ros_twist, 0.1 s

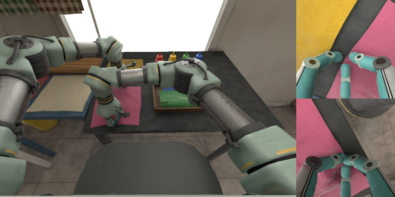R 375 157 14, -9 1 -100, -50 87 5, 3, tips 0 -9 145, 0 2 145, -15 9 144. L 618 153 16, 9 1 -100, -50 -86 -5, 16, tips 0 16 146, 14 -8 146, -13 -8 146. Base. Head 0 50. Camera 103 1 511, 64 0 -77, 0 -100 0

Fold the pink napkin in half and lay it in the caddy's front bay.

right_twist: {linear: {x: 0.000, y: 0.000, z: 0.000}, angular: {x: 0.00, y: 0.00, z: 0.00}}
right_gripper: {position: 0.000}
right_thumb: {thumb_x: 0.000, thumb_y: 0.000, thumb_z: 0.000}
right_index: {index_x: -0.012, index_y: -0.003, index_z: -0.001}
right_middle: {middle_x: 0.000, middle_y: 0.000, middle_z: 0.000}
left_twist: {linear: {x: 0.000, y: 0.000, z: 0.000}, angular: {x: 0.00, y: 0.00, z: 0.00}}
left_gripper: {position: 0.016}
left_thumb: {thumb_x: 0.000, thumb_y: 0.000, thumb_z: 0.000}
left_index: {index_x: 0.000, index_y: 0.000, index_z: 0.000}
left_middle: {middle_x: 0.000, middle_y: 0.000, middle_z: 0.000}
cmd_vel: {linear: {x: 0.000, y: 0.000}, angular: {z: 0.00}}
head: {pan: 0.00, tilt: 0.00}
